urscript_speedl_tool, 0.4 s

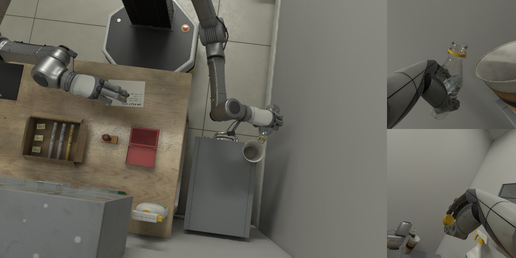R -240 1042 265, 75 62 -24, 55 -78 -28, 23, tips 15 29 134, 26 70 135, 7 68 135, -11 46 60. L 297 1416 232, 41 91 -4, -90 41 15, 38, tips 14 -21 134, 25 -71 134, 7 -79 135, -11 -84 131. Camera 1495, -1 99 15, 100 1 0

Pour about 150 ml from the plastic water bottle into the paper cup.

speedl(in_tool([0.000, 0.000, 0.000, 0.00, 0.00, 0.00]), a=5) # right
rq_move(234) # right
set_thumb([0.000, 0.000, 0.000]) # right
set_index([0.000, 0.000, 0.000]) # right
set_middle([0.000, 0.000, 0.000]) # right
set_ring([0.000, 0.000, 0.000]) # right
speedl(in_tool([-0.007, -0.006, -0.017, 0.13, -0.35, 0.15]), a=5) # left
rq_move(197) # left
set_thumb([0.000, 0.000, 0.000]) # left
set_index([0.000, 0.000, 0.000]) # left
set_middle([0.000, 0.000, 0.000]) # left
set_ring([0.000, 0.000, 0.000]) # left
